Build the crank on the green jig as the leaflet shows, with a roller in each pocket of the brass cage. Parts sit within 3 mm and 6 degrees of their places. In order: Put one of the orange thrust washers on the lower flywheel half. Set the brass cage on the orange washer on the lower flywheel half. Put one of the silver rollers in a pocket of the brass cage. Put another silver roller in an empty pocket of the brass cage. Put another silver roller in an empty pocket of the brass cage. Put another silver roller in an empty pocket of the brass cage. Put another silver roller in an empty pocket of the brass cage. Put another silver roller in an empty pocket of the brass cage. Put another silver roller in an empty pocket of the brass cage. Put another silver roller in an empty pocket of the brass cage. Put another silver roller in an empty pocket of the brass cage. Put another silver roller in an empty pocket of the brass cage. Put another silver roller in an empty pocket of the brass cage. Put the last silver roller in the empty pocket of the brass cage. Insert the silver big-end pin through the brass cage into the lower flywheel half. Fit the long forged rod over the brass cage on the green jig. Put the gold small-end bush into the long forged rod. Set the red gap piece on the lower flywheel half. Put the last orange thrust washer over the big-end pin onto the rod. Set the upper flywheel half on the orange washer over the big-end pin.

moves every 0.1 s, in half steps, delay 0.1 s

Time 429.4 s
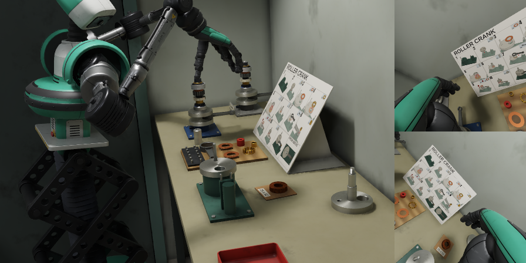C519 R509572600500600500591500542096t515488623i521606624m504606625r487607622l472604602e441581549 L509583699500600500410500457096t515512623i521394624m504394625r487393622l472396602e438554756

hold
Rm500498500
Ri498500500m500481499r500489501l500498501
Ri496500500m500456485r500458494l502476507
Ri495500500m502444462r502436467l506446496
Rm502457456r503448447l507438468
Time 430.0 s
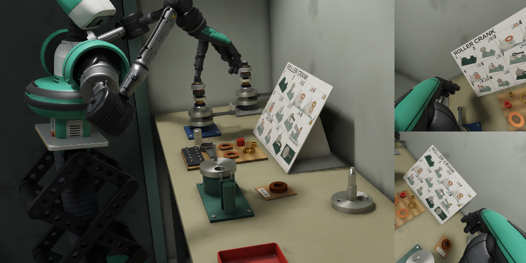C519 R509572600500600500591500542081t515488623i518606624m504563611r488565615l474579609e441581549 L509583699500600500410500457096t515512623i521394624m504394625r487393622l472396602e438554756

Ri498500500m502481467r502476454l504461454
Rr501496475l502487462
Rm500499493l500501484
Rm500500496r500500498l501500495
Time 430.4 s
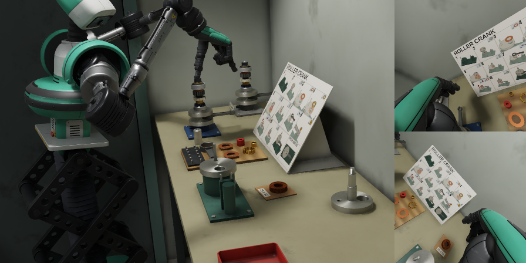C519 R509572600500600500591500542072t515488623i516605624m506544577r490540568l478539562e441581549 L509583699500600500410500457096t515512623i521394624m504394625r487393622l472396602e438554756

Rr500500498 L493492513
Rl500500498 L483482531
L470472556
R498498501l500500499 L458468576
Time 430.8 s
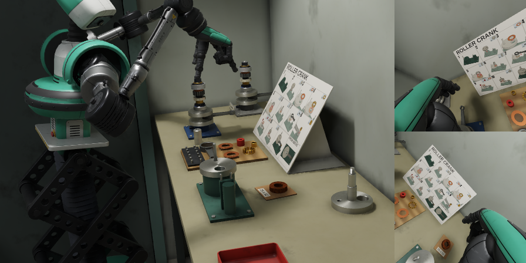C519 R510573600500600500591500542072t515488623i516605624m506544575r490540566l478539560e441581549 L506581704500600500410500457096t515512623i521394624m504394625r487393622l472396602e435553761

L452468591
L450470595e431500571
L448470596e428502567
L448470596e424506562
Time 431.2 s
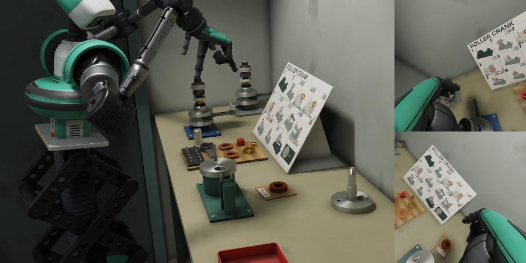C519 R510572601500600500591500542072t515488623i516605624m506544575r490540566l478539560e442581549 L496574723501600500410501457096t515512623i521394624m504394625r487393622l472396602e422554775

L448472596e422508556
L448472599500502500500
L447476597
L448478599
